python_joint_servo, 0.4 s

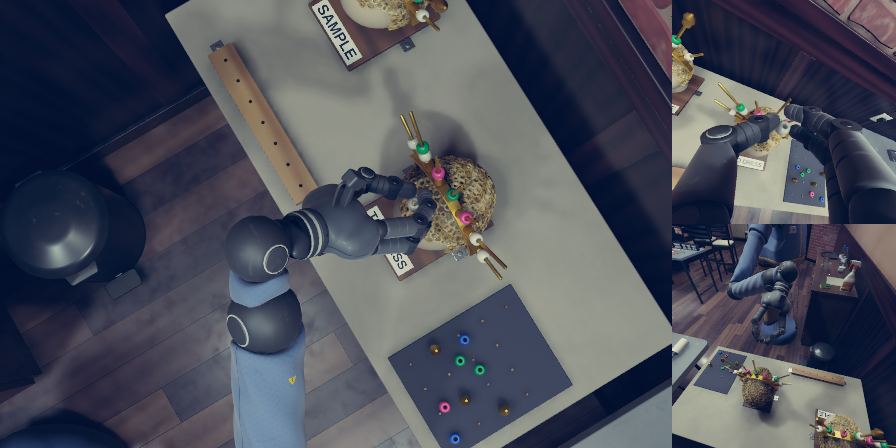R joints 12 47 13 106 2 -98 116, 711 -850 390, 27 -74 -62, -74 -57 36, 7, tips 0 -17 176, 15 9 175, -15 18 178. Torso joints 786. Base. Camera 574 -757 1520, 9 1 -100, -2 -100 -1
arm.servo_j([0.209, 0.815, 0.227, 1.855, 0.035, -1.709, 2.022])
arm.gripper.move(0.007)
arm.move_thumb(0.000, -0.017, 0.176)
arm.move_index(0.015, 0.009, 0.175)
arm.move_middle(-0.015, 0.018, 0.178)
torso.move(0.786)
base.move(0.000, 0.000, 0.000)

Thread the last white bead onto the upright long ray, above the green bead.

arm.servo_j([0.244, 0.812, 0.241, 1.772, 0.029, -1.649, 1.987])
arm.gripper.move(0.000)
arm.move_thumb(0.000, -0.010, 0.173)
arm.move_index(0.015, 0.010, 0.175)
arm.move_middle(-0.015, 0.006, 0.174)
